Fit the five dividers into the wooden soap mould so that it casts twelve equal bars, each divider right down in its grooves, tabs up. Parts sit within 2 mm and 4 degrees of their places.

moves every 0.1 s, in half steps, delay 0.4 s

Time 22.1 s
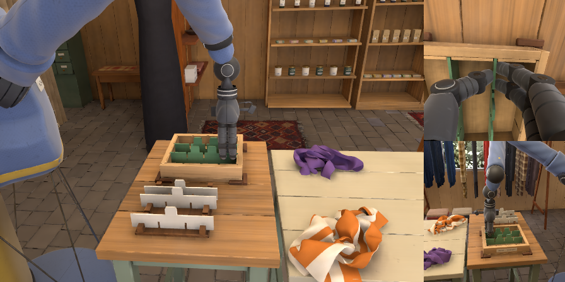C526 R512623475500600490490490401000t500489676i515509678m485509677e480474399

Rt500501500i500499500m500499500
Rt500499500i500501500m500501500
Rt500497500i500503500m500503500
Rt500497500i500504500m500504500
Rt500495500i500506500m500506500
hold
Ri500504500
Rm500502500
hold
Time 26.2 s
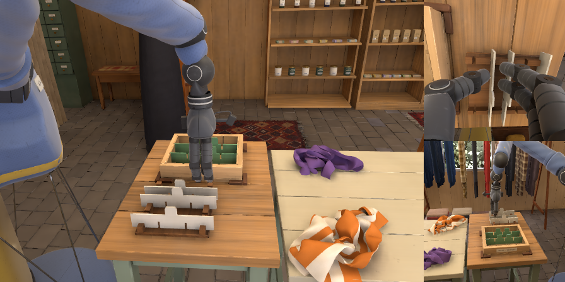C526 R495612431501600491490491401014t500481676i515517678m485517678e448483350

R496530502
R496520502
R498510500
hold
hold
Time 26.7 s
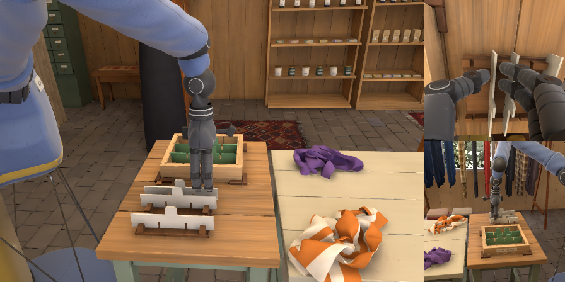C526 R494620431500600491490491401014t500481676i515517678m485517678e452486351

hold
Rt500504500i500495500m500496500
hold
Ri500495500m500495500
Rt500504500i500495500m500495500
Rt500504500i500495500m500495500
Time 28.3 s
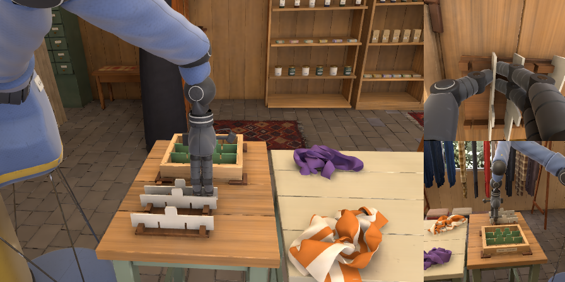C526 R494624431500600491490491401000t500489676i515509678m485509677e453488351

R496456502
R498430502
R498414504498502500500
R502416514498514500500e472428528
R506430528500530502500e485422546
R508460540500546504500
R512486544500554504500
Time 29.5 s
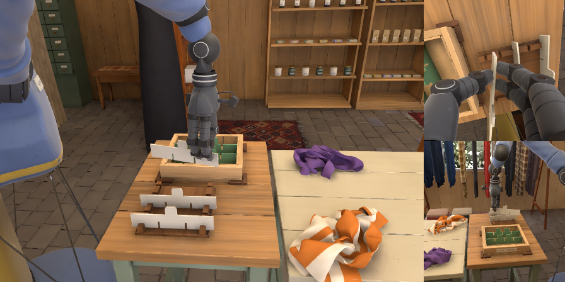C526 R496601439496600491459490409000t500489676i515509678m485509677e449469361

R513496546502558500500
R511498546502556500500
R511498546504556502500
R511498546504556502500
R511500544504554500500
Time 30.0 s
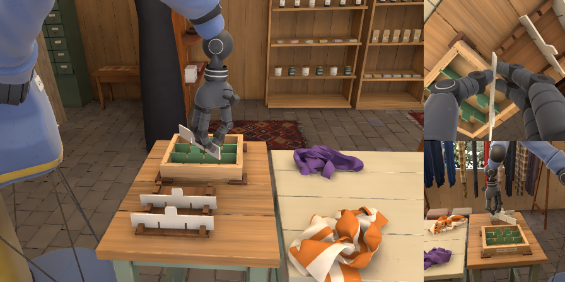C526 R500601452490599495418489444000t500489676i515509678m485509677e457468371

R506516536502542500500
R504532524502530500500
R502538514502516500500
R498534504e518530494
R496518500
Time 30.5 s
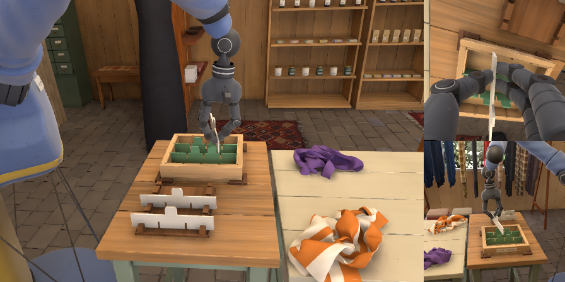C526 R504601465489599502401489495000t500489676i515509678m485509677e463471375

R496504500
hold
hold
R500500500498502498500
R502504498498504498500
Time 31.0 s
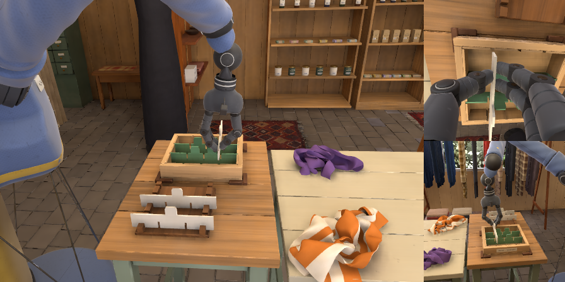C526 R505610468489599504401488508000t500489676i515509678m485509677e468476376

R500506498498502500500
R498506498
R498506500
R496508500
R496506500
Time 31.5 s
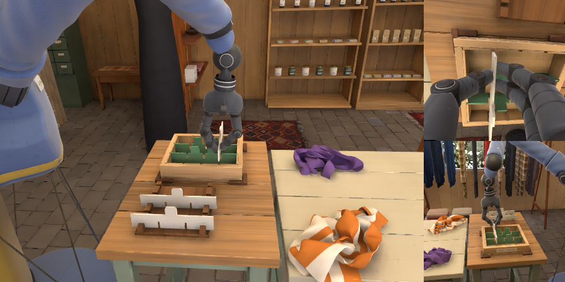C526 R505611468490599504401489510000t500489676i515509678m485509677e469476377

R498500498
R498500498498500500500
R496502502
R498510504496500500500
R498516502
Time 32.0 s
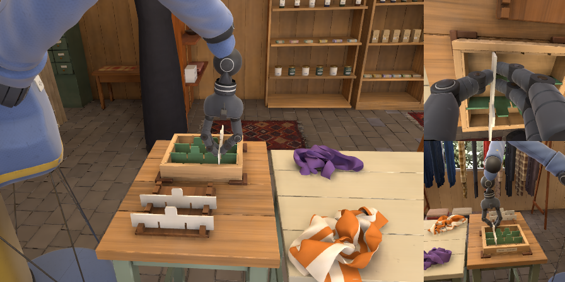C526 R505614468489599503401489510000t500489676i515509678m485509677e470477378

R498520502
R498522500
R498520500
R498518500
R498512502
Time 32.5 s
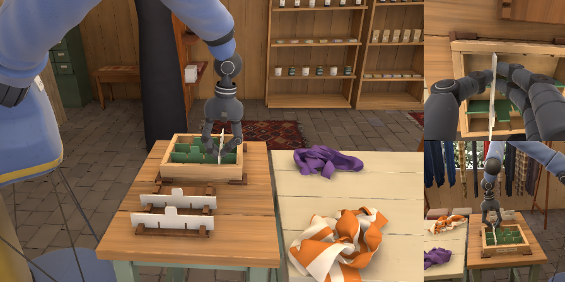C526 R505617468489599501401489510000t500489676i515509678m485509677e472477381

R498508502
hold
hold
hold
Rt500511495i500491496m500491496
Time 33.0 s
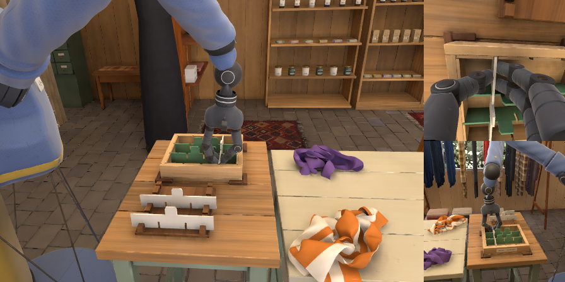C526 R505623468489599501401489510000t500489676i515509678m485509677e474479382

Rt500499500i500499500m500499500
Rt500498500i500501500m500501500
Rt500497500i500502500m500503500
Rt500497500i500504500m500504500
Rt500495500i500506500m500506500
Ri500506500
Ri500504500
Rt500499501
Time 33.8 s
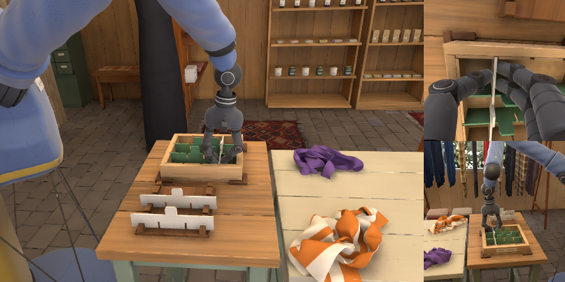C526 R505623468489599501401489510003t500486676i515511678m485512678e474480382

hold
R498486500
R498464500
R496440498500496500500
R492420492500490500500
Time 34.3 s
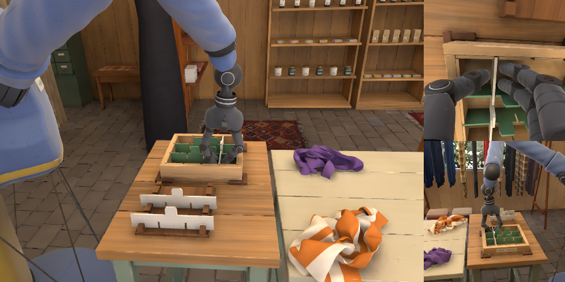C526 R505623468489599501401489510014t500481676i515517678m485517678e474480382

R490430478498478498500e466476476
R488458460498460498500
R485486448498450500500
R483496446498446500500
R481498448498446500500
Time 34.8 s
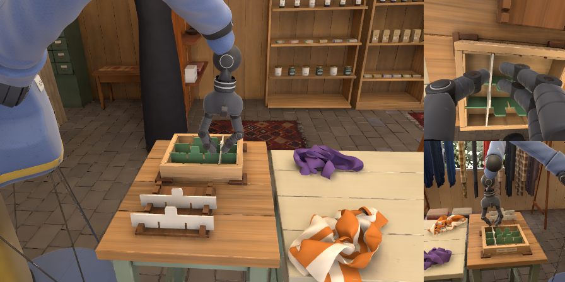C526 R505609466490599501401490504014t500481677i515517678m485517678e469474379

R483496448498446500500
R483496446498446500500
R481498446498446498500
R481498446498446498500
R483498446498446500500
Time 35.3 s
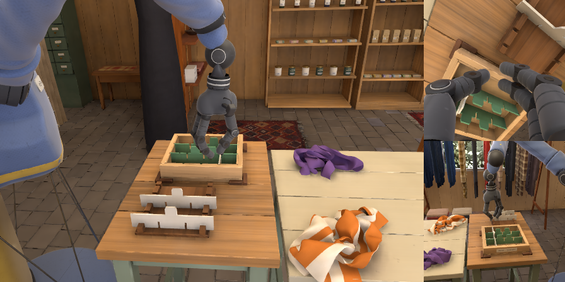C526 R501607451491600496410490457014t500481677i515517678m485517678e460472370

R483498448498448500500e469516456
R483498446498448498500
R481500446498446498500
R481504448498446498500
R485512456498456500500
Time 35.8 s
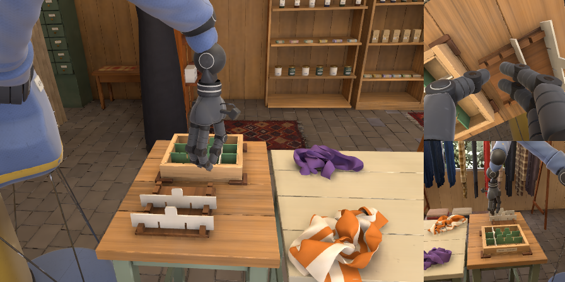C526 R497607436495600492444491417014t500481677i515517678m485517678e451472360

R490526472498472500500
R496524488498486500500
R498510498
hold
R496496500
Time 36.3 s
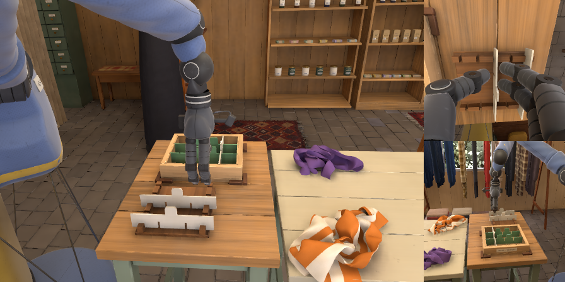C526 R493609422500600491487491401014t500481677i515517678m485517678e440478347

hold
R498506500
R498520500500502498500
R498530500
R498536500
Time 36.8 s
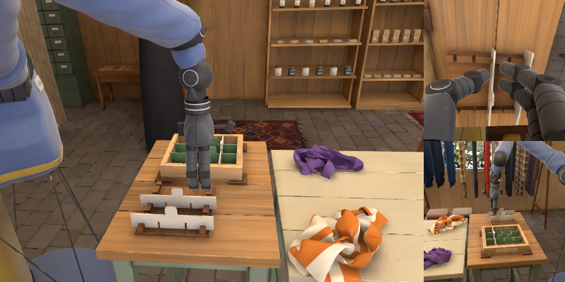C526 R493612421500600490491491401014t500481677i515517678m485517678e440480346

R498534502
R496526502
R496514502
R496504502
hold
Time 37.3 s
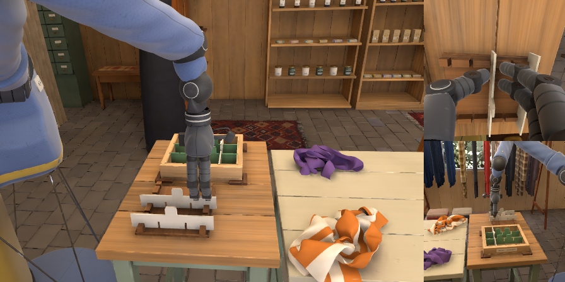C526 R493620421501600490490491401014t500481677i515517678m485517678e443484345

hold
hold
Rt500505500i500495500m500495500
hold
Rt500505500i500495500
Rt500505500i500495500m500495500
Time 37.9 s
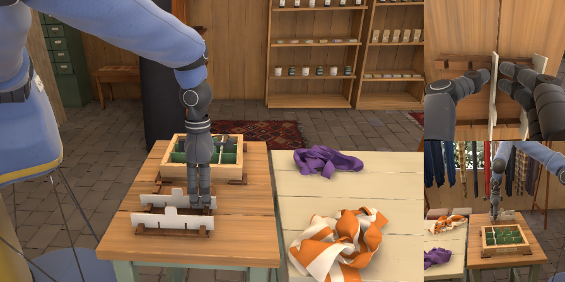C526 R493623421501600491490491401014t500481677i515517678m485517678e445487345

Rt500505500i500495500m500495500
Rt500501500i500494500m500495500
Rt500505497i500496498m500497498
R498498500t500514493i500490495m500491495
Rt500523488i500485492m500485492
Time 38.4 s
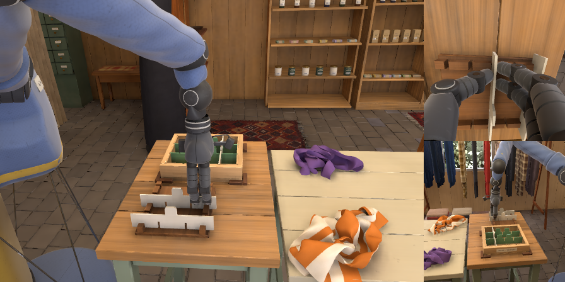C526 R493623421501600491490491401002t500487677i515512678m485512678e445487345

Rt500524487i500483491m500483492
hold
Rt500523488
Ri500483492
hold
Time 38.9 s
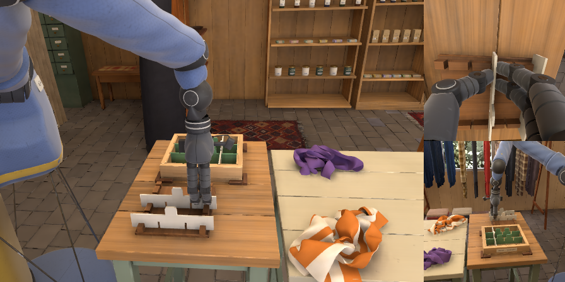C526 R493623421501600491490491401000t500489676i515510678m485510677e445487345

hold
R498478502
R498456502
R496430502
R496414504500502500500
R498418518500516500500
R498434536500532502500
R499464552498546504500
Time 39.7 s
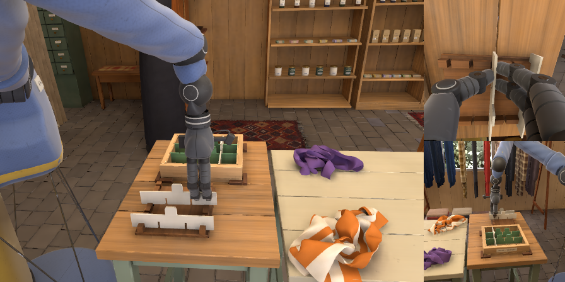C526 R493619421501600491490491401000t500489676i515510677m485510677e443484345

R499488558498554504500
R499498560500556502500
R497496560502556502500
R495496558502556502500
R497498560502556502500
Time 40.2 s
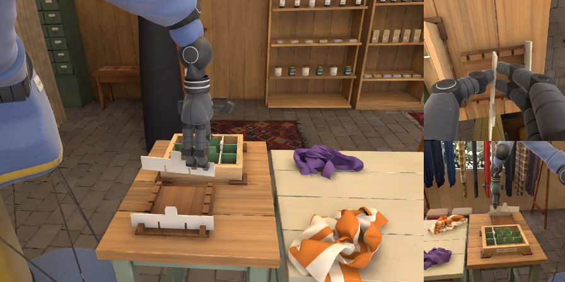C526 R493601428499599490468490406000t500489676i515510677m485510677e441472352

R499498562502556502500
R499498560502556502500
R497496560502558502500
R497496560502558502500
R497498560504556502500
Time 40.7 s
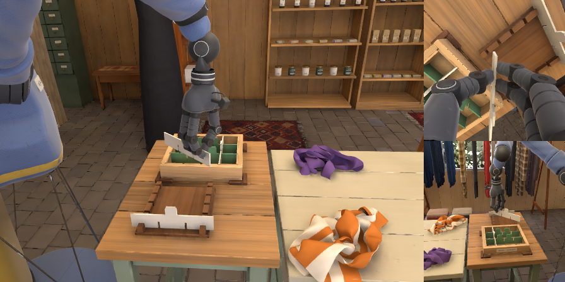C526 R493601445492599492424489436000t500489676i515510677m485510677e452468365

R497502556504554502500
R497516544502542502500
R498532530502528500500
R498540516502516500500
R498536504
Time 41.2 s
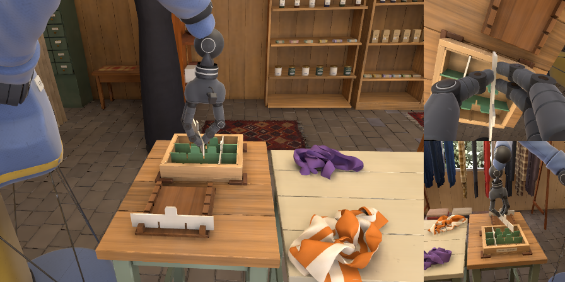C526 R492601462488599498402487485000t500489676i515510677m485510677e459468373

R498518500
R496502500502500498500
hold
hold
R498502502500500496500
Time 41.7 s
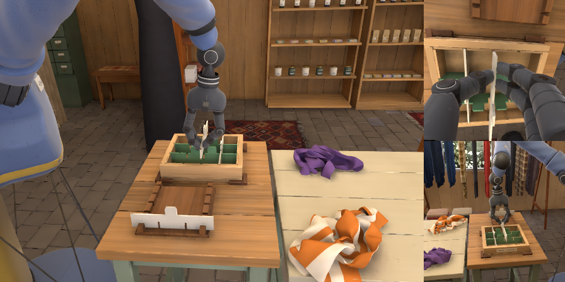C526 R492610469486599501401486509000t500489676i515510677m485510677e466472378

R496508502500500494500
R496510500
R496510500502500498500
R498506498
R498502496
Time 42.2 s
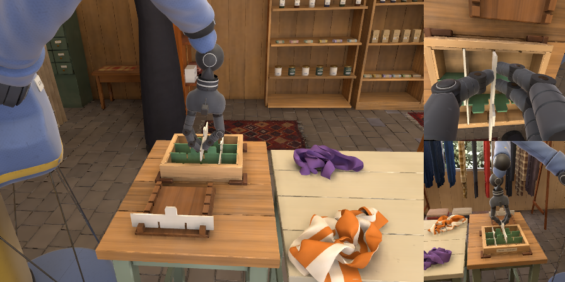C526 R492611469488599502401488509000t500489676i515510677m485510677e466473377

R496502500498500500500
R496504502496500500500
R498510504496500500500
R498516502
R498520500
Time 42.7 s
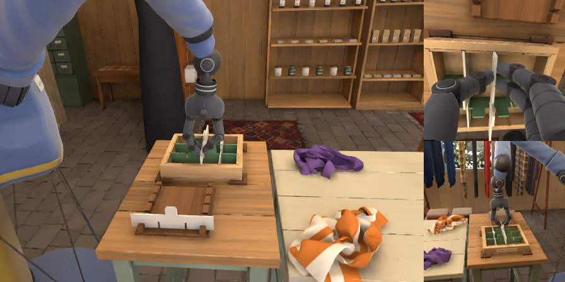C526 R492614469490599503401490509000t500489676i515510678m485510677e467475376

R498522500
R498520502
R498516502e512518500
R498512500e510516500
R498508500e506512498
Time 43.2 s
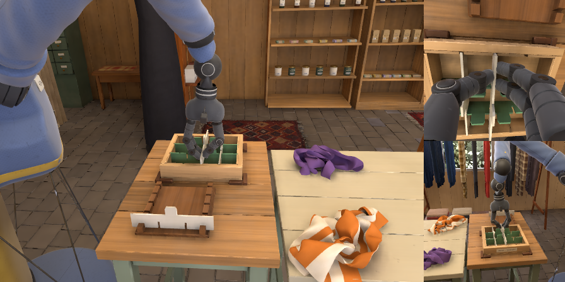C526 R492618469490599500401490510000t500489676i515510678m485510677e470475380

Re504510498
hold
hold
hold
Rt500511495i500491496m500491496
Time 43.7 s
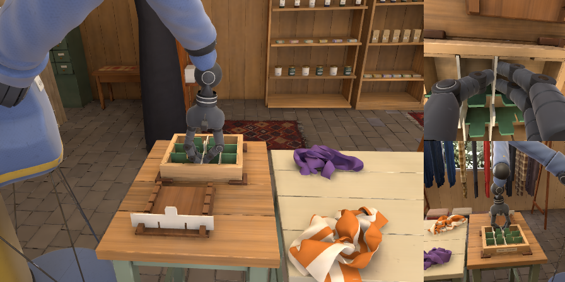C526 R492623469490599500401490510000t500490676i515510677m485510677e472477381

R498500500500500500500t500499500i500499500m500499500
Rt500498500i500501500m500501500
Rt500497500i500502500m500502500
Rt500497500i500504500m500504500
Rt500495500i500505500m500505500
Ri500505500m500505500
Ri500503500m500503500
Rt500498500
hold
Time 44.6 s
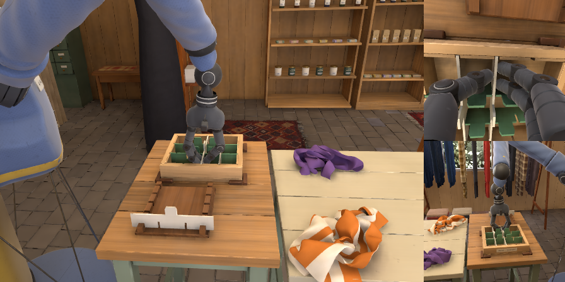C526 R492623469490599500401490510004t500486676i515513678m485513678e472478381

R498486502
R498464502
R496440496500498500500
R496420488498492500500
R496428470498478500500
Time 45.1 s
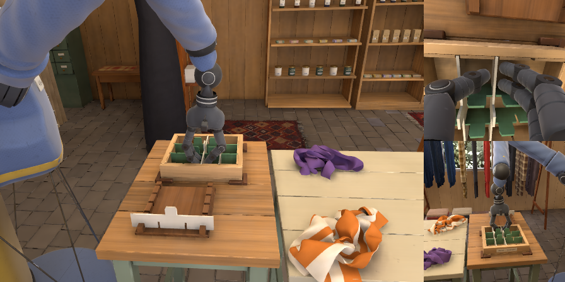C526 R492623469489599500401490510013t500481676i515517678m485517678e472478381

R497462442498460500500
R497486424500448500500e463514442
R497496420500446500500e465522442
R497498418498444498500
R497498420496444498500
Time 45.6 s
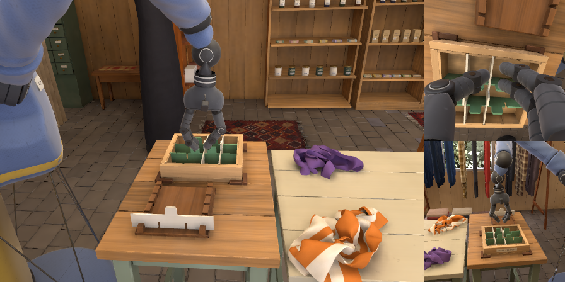C526 R492607464490599499401490497014t500481676i515517678m485517678e464471376

R497498422496446498500
R497498420498444498500
R495498418498444500500e450500459
R495498418498444498500e442476475
R497496420496446498500e444484471
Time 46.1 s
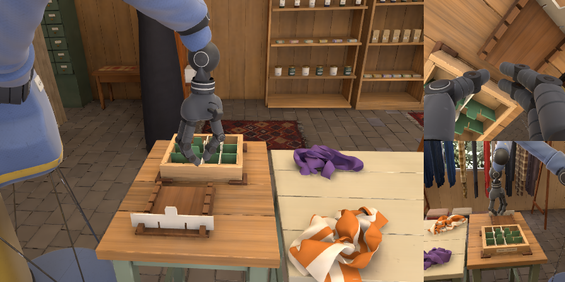C526 R492606441492600495415491448014t500481676i515517678m485517678e452475359

R495496420496446498500e444502461
R497500418498446498500e442508459
R497506420498446498500e442504463
R497516434498456498500
R498526462498474500500
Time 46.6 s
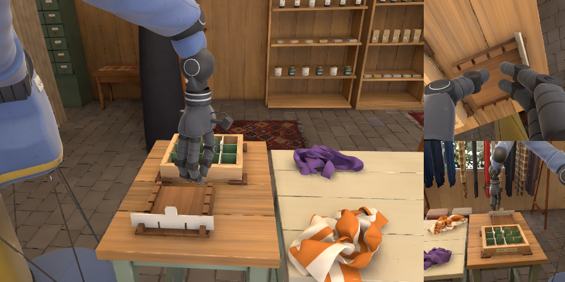C526 R492606419497600492453491412014t500481676i515517678m485517678e437474347

R498526484498488500500
R498512496
hold
hold
R498496500
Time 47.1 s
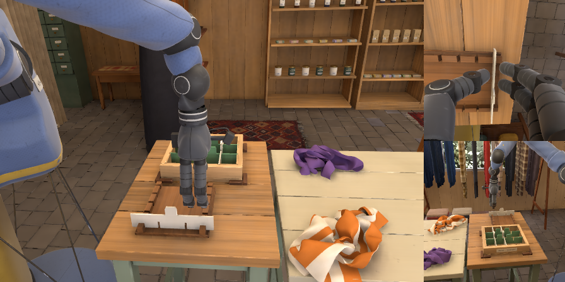C526 R491611402500600492490492401014t500481676i515517678m485517678e424476338

R498506500
R498520502498498500500
R496530502
R496536502
R498532500500500498500
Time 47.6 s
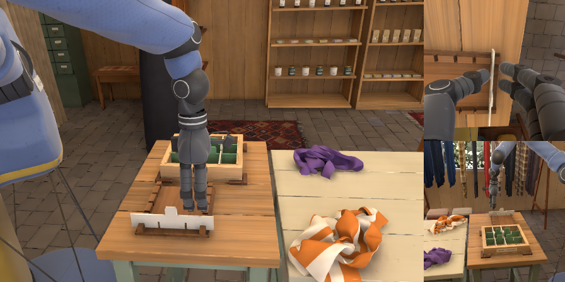C526 R491612401501600491490491401014t500481676i515517678m485517678e424477338

R498524500
R496514502
R496506502
hold
hold
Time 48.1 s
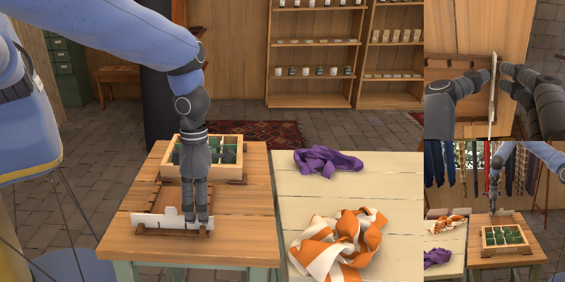C526 R491621401501600490491490401014t500481676i515517678m485517678e429482337

hold
Rt500504500i500495500m500496500
hold
Rm500496500
Rt500504500i500495500m500495500
Rt500504500i500495500
Ri500495500m500496500
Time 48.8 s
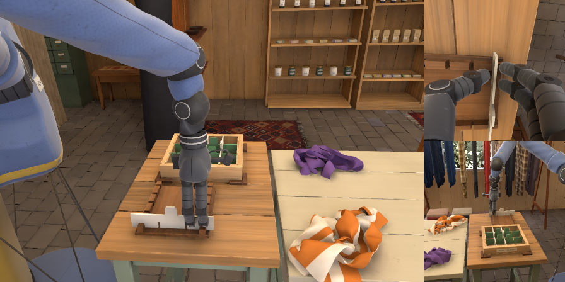C526 R491623402501600490491490401013t500482676i515517678m485517678e430484337

Rt500499500i500500499m500495500
Rt500508497i500493497m500494498
Rt500517492i500487494m500488494
Rt500524488i500482492m500484492
Rm500484492
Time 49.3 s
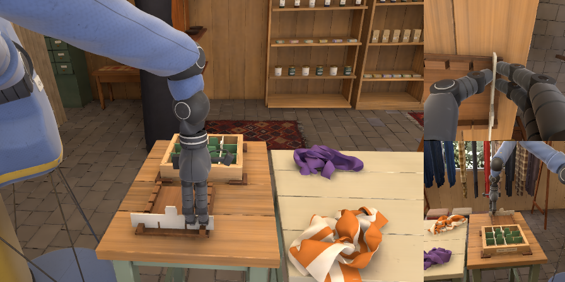C526 R491623402501600490491490401002t500487677i515511679m485511678e430484337

Ri500482492m500483492
hold
hold
R498476500
R498454500
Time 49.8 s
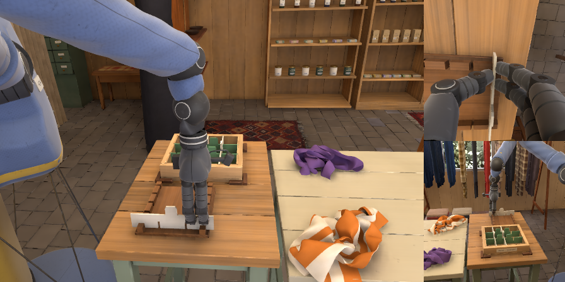C526 R491623401501600490491490401000t500489676i515509677m485509678e430484337

R496430502
R496414506500502500500
R492418526500516500500
R491436548500532502500
R489466568500544504500
R487488584502554502500e554498533
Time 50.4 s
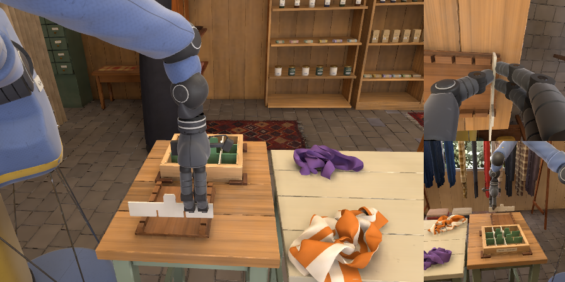C526 R491612401501600490491490401000t500489676i515509677m485509678e425478338

R483498588502558502500
R481498588502556502500
R481498588502558502500
R481498588502558502500
R483498588504558500500
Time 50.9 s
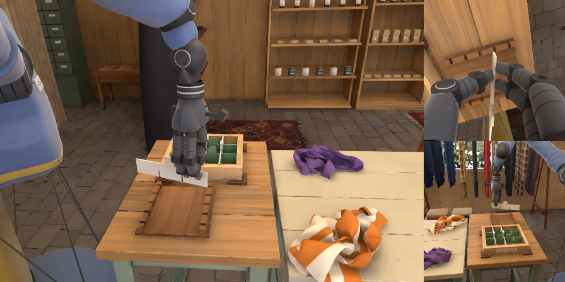C526 R489601418497600490455490411000t500489676i515509677m485509678e429471345

R481498590504558500500
R481498588504558502500
R483498588504558502500
R483498586504558500500
R483502584504556500500
